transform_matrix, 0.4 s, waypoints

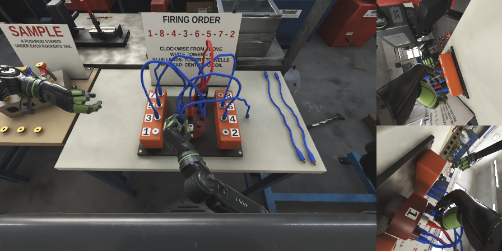R 386 25 995, 96 -26 -10, 26 97 2, 8, tips 13 37 123, 23 60 125, 3 59 125, -10 43 56, -22 41 51. L 472 341 1001, 55 -67 -49, 77 64 0, 40, tips 15 -19 125, 24 -74 125, 6 -74 126, -10 -40 66, -22 -40 59. Base. Head 0 57. Camera 90 5 1428, 54 0 -84, 0 -100 0
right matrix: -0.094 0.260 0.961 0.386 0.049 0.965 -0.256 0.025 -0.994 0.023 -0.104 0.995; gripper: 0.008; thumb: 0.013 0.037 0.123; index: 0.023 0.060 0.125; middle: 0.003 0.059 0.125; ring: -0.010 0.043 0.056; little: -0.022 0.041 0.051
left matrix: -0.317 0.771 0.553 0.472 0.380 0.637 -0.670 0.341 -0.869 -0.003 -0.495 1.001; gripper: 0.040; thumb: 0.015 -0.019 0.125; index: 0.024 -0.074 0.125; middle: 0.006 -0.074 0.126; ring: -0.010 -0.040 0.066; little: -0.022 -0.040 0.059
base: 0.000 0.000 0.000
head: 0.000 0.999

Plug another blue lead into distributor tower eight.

right matrix: -0.123 0.267 0.956 0.384 0.025 0.964 -0.266 0.017 -0.992 -0.009 -0.126 0.972; gripper: 0.000; thumb: 0.022 0.080 0.096; index: 0.020 0.035 0.113; middle: 0.005 0.038 0.113; ring: -0.011 0.043 0.056; little: -0.021 0.040 0.053
left matrix: -0.327 0.768 0.550 0.471 0.378 0.640 -0.669 0.341 -0.866 -0.011 -0.499 1.001; gripper: 0.041; index: 0.024 -0.075 0.125
base: -0.001 0.000 0.000
